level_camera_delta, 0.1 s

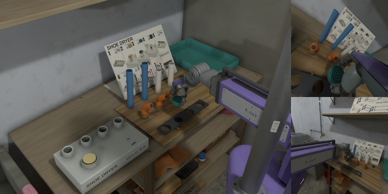R 152 791 1052, 0 100 0, -46 0 89, 51, tips 15 13 122, 24 79 123, 6 79 123, -8 28 65, -17 31 57. Base. Camera 918, 0 60 80, 100 0 0

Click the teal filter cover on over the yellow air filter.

R454493463499485501486t502530492i498483498m500482496r500500499l501500501 B500500500
